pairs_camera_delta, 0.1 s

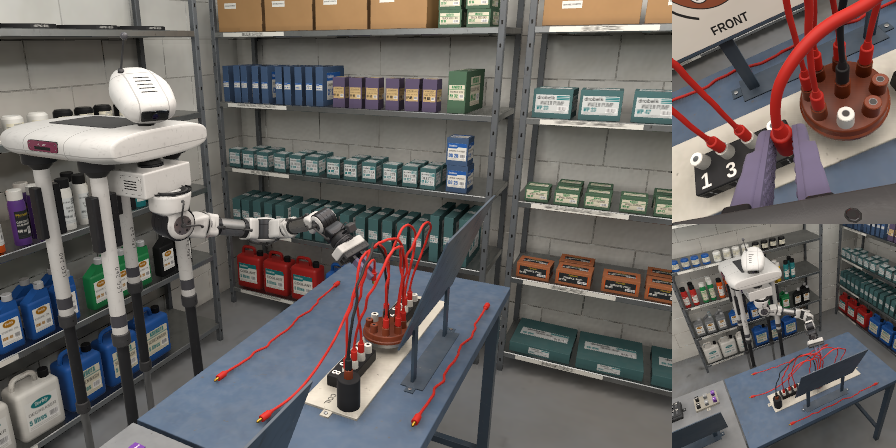R 107 149 1665, 65 72 -26, -63 31 -71, 15. Base. Camera 835, -1 -95 -31

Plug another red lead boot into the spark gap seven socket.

position x=+31 y=+11 z=+4 rotation rx=-4.8 ry=-6.8 rz=-3.9 grip=-15 | base forward=+0 left=+0 turn_left=+0.0
